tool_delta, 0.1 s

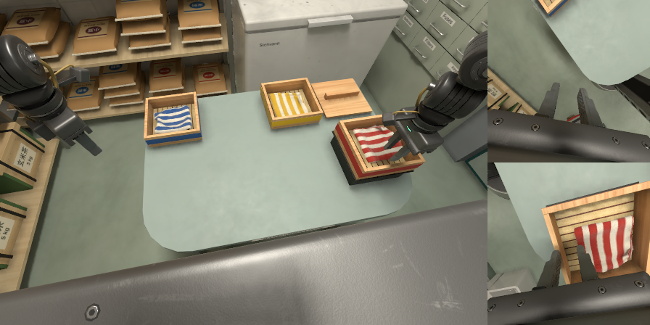R 414 529 333, 0 100 0, -18 0 98, 28. L -351 426 286, 1 100 1, 77 0 -63, 31. Camera 686, 0 87 49, 100 0 0

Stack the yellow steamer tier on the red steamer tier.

R524530496 L500500500
